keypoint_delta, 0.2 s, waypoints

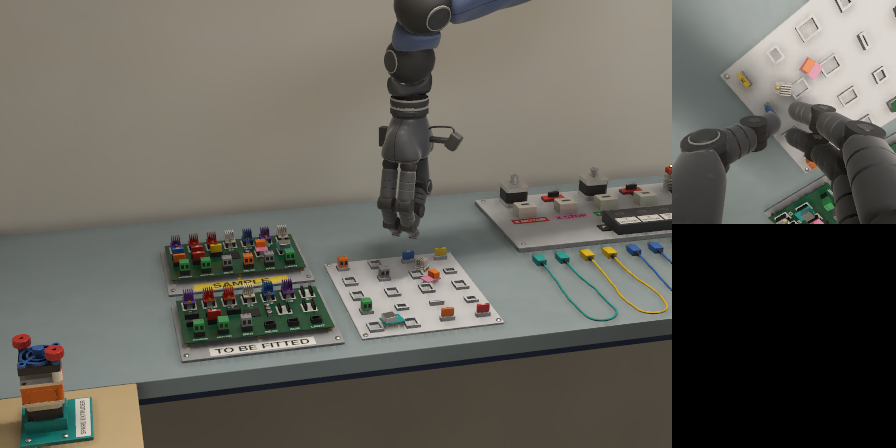R 110 696 1654, 1 100 -6, -46 -5 -89, 6, tips 0 -15 177, 15 14 178, -15 13 178. Base. Camera 774, 0 39 92, 100 1 0

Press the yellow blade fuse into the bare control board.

R537505524502501506499501498t500500500i500501500m500501501 B500500500
